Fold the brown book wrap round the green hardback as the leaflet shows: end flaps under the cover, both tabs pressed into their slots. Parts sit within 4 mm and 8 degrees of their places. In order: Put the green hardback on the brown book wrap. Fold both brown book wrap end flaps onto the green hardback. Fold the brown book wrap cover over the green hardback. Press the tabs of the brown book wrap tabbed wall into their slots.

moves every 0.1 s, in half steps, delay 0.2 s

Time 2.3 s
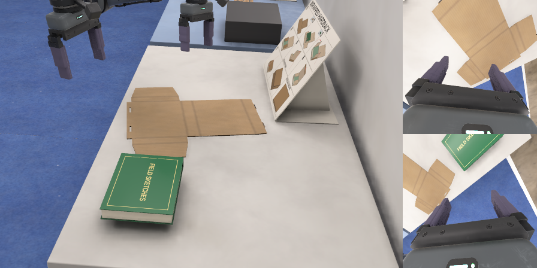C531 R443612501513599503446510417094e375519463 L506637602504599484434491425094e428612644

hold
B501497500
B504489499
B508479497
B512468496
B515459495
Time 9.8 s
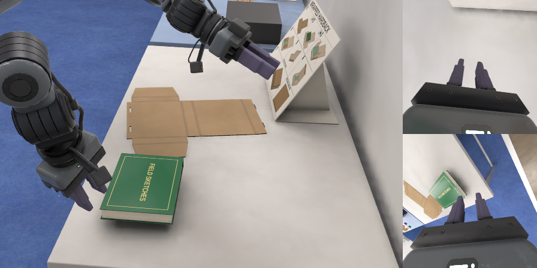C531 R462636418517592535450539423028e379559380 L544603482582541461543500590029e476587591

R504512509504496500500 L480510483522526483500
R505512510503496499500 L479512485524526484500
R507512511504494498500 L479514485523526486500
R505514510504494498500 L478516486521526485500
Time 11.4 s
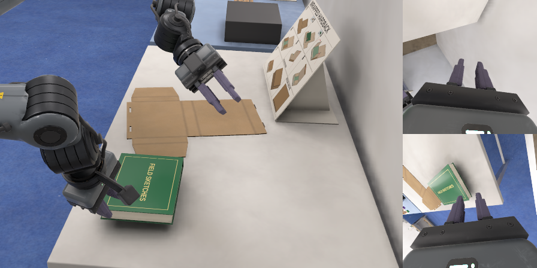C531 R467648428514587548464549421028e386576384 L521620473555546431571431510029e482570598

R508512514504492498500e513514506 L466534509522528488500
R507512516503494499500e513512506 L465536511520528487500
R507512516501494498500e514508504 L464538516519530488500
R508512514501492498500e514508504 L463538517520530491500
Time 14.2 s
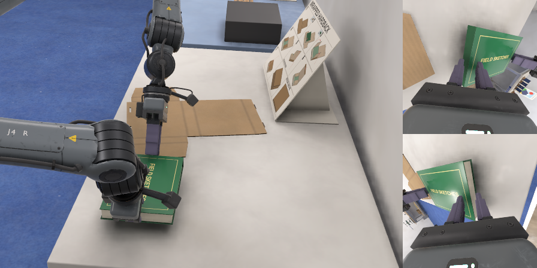C531 R476669449504583556494556418028e405590394 L480669501495583444494444417029e483566600

R501506517 L498506485
R502502520 L500504481
R501500522500500500496 L499500478500500500495
R501488522 L498488477498500499500
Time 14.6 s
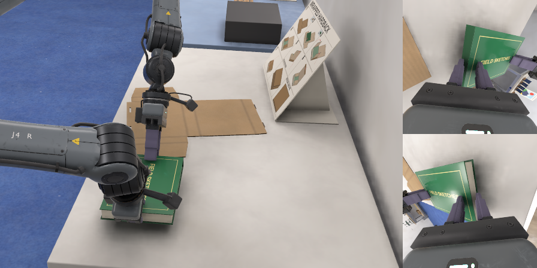C531 R476670451504583555493555417029e406591395 L480671499496583445494445417030e483567597

R502474520504498500490 L498474480496500500490
R503464518506498499500 L499458478
R503460521507500497486 L500452477493500500493e505474496
R502462523 L497454475e504478498
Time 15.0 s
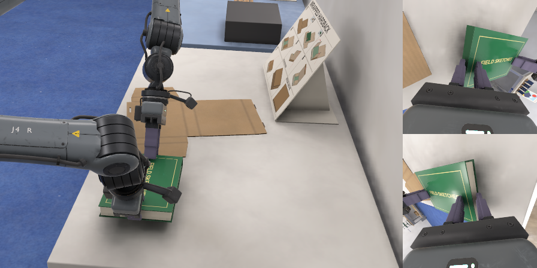C531 R476666451504585553493553415026e405590394 L480667499496585447494447416023e483564597

R501466524 L496458472e502486501
R503478525510498499500 L498470473
hold
R503496525508498498506 L498488473490500501506
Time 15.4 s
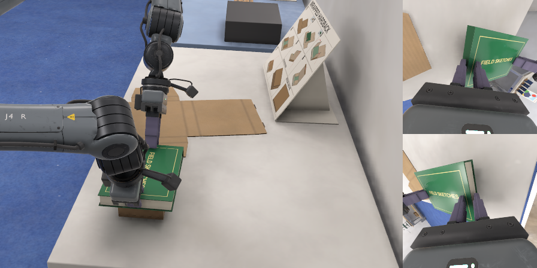C531 R476660450504585553493553415021e405587392 L480661499496585448494448415021e484559598

hold
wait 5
B500502503
B501506513
B502512528
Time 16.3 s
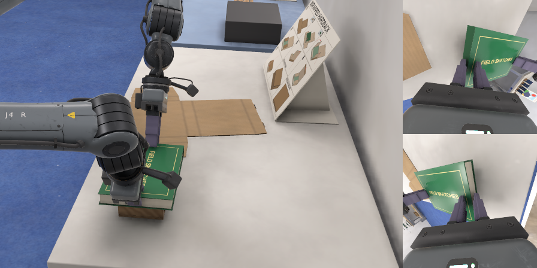C531 R476660450504585552493553415021e405587392 L480661499496585448494447415021e484559599

B503519542
B504525553
B504528561
B504530567
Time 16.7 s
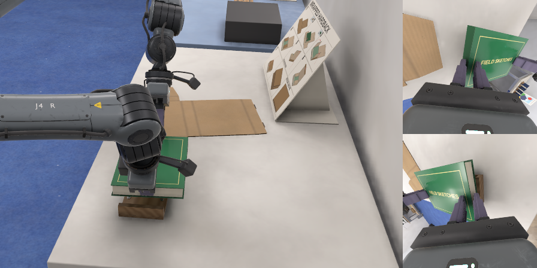C531 R485660466499585552501553415021e423587404 L484661515501585447502447415021e477559618

R496498526509498501500 B504532571
B504532571
B504531568
B504527562
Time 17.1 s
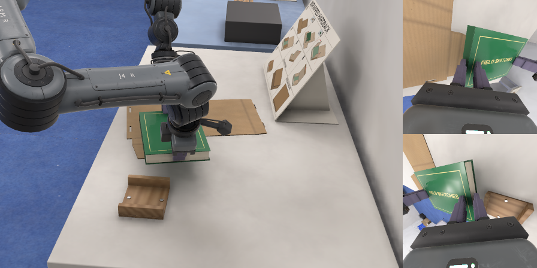C531 R499660503488585551519553417021e452587429 L487661551512585449520447417021e458559650

R492496521 B504523553
B503519542
B502513528
B501506514
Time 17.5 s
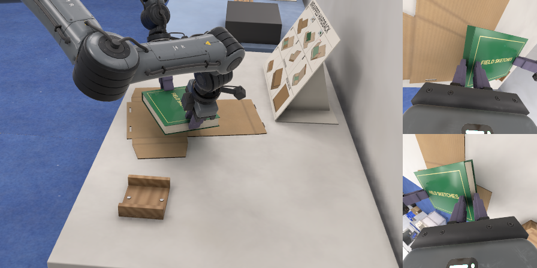C531 R504660536479585548534553422021e471587453 L484661581521585452535447422021e440559672

hold
hold
hold
hold
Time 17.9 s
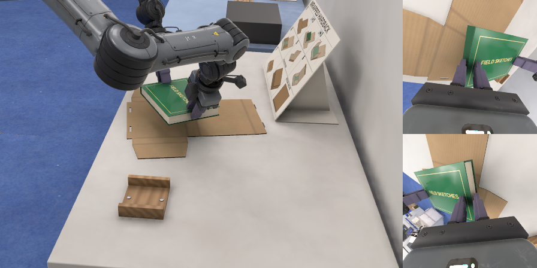C531 R504660543477585547537553423021e473587457 L483661587523585453538447424021e437559674

hold
hold
R485498524508500503500 L510490476492502495500
R470502529510506504500 L502492485493508496500
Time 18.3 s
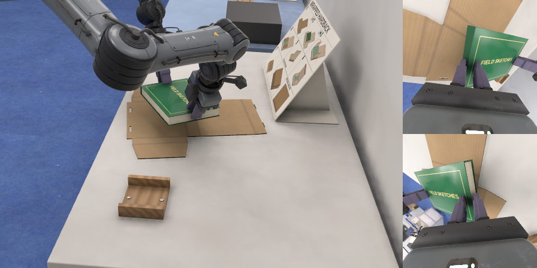C531 R504660543477585547537553423021e473587457 L483661587523585453538447424021e437559674

R450506535510514504510 L494496491493516496510
R432510538511522502500 L487500499493524496500
R421512543511526502503 L482502503492528495503
R419516544511528502500 L479508503490530496500
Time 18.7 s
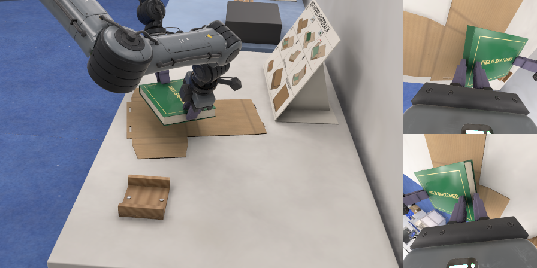C531 R498662544481585549530553421021e467587451 L481662590519586452531448420021e435558676

R428520540511526502500 L478518510494528499500
R450528530511516502500 L487528499495518497500e494526501
R474536526509508501500 L495536485493510496500
R488534523 L500536481e492546497
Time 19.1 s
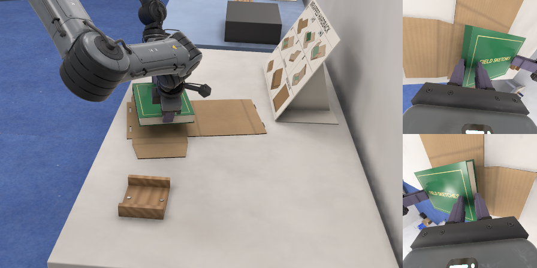C531 R483667549492584554514554417026e459589446 L475667596508586449514449415026e434559677

R493524522 L502524478e488546500
R496510521 L502510478
hold
hold
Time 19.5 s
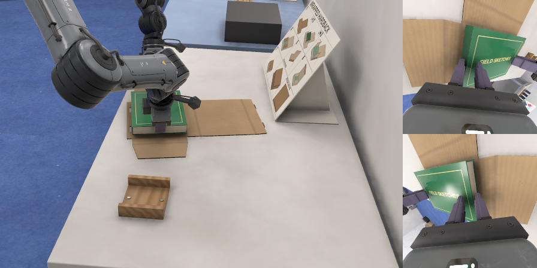C531 R481675549494584554512554417026e457592447 L475675597507586449511449415026e433566677

hold
R497494520508500503500 L505496477489502498500
R496494521506500501500 L505498477
R498496522 L504500479
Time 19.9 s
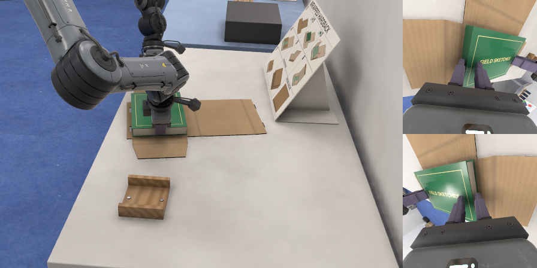C531 R481676549494584554511554417026e457592447 L475675597507585449511448415026e433566677

R498498522 L504500479
hold
hold
R497490508506500501515 L499490490491500499515
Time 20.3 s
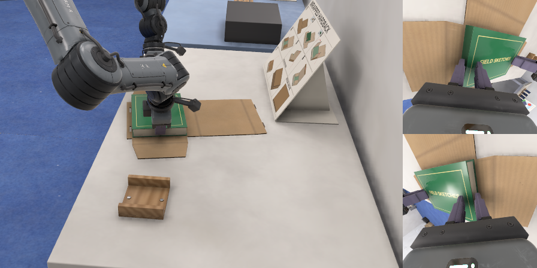C531 R481676549494585553511553416026e457593448 L475676597507585448511448415026e433567677

R498484492503500502527 L492484505493502500527
R503478469493498500500 L479478529506504501500
R509478444480496497536 L468478551520504503536
R509484440470494495500 L467484557529504502500
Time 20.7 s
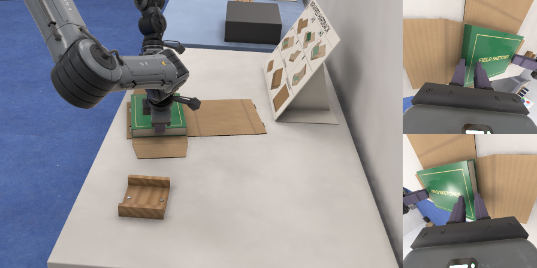C531 R481673546493586551511551415026e458589446 L473673600506586449510449415024e431564679

R508494441465496495523 L470494556536504503525e503474502
R504506448463496496500 L476504553537504504500e510492492
R502514452463498496500 L481514545537502504503e515506483
R504518460465498495500 L487518539536502503500e524506473
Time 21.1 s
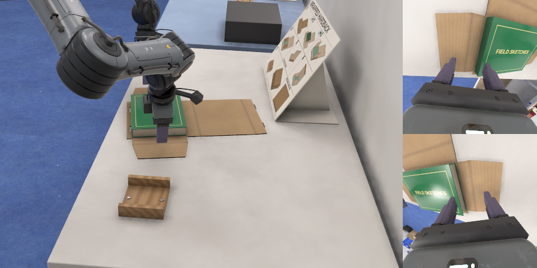C531 R483672533495596528516529406064e461587446 L466672612503596471508471405063e431559680

R503516464468498494500e525516532 L489516533531502503500e526502469
R503510480480498497500 L495510520520500503500
R500502496494500499503 L499502506
hold
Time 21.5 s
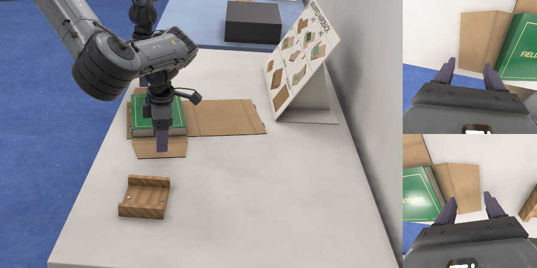C531 R483675526499600508518508402064e466590452 L464675619501600492508492401066e436559675

R500500500
hold
hold
hold
